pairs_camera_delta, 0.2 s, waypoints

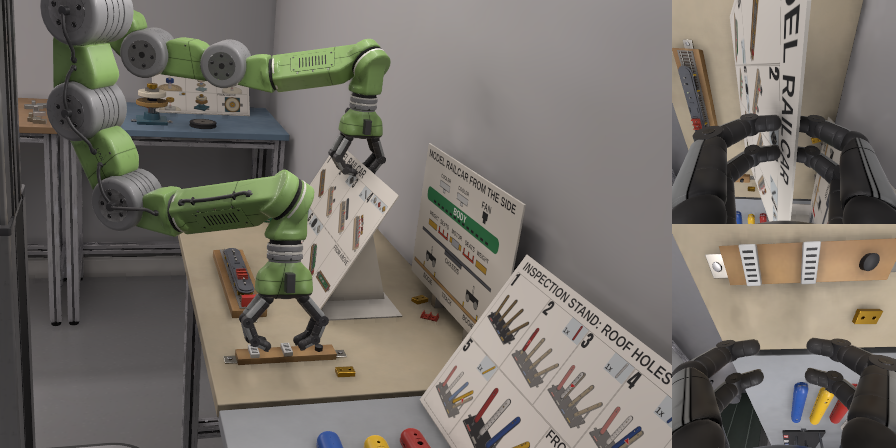R -90 209 1251, -3 100 7, 96 1 28, 45, tips 18 -31 130, 18 30 131, -18 30 130, -18 -31 130. L 43 -109 1679, -10 94 33, 95 0 30, 2, tips 18 7 131, 18 -11 129, -18 -11 130, -18 8 130. Base. Camera 681, 9 -94 -33

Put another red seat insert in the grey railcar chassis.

R: position x=+0 y=+0 z=+0 thumb thumb_x=+0 thumb_y=+0 thumb_z=+0 index index_x=+0 index_y=+0 index_z=+0 middle middle_x=+0 middle_y=+0 middle_z=+0 ring ring_x=+0 ring_y=+0 ring_z=+0 | L: position x=-3 y=-3 z=-2 rotation rx=+0.3 ry=+0.2 rz=-0.4 grip=-2 thumb thumb_x=+0 thumb_y=-20 thumb_z=-18 index index_x=+0 index_y=+30 index_z=-24 middle middle_x=+0 middle_y=+29 middle_z=-24 ring ring_x=+0 ring_y=-29 ring_z=-25
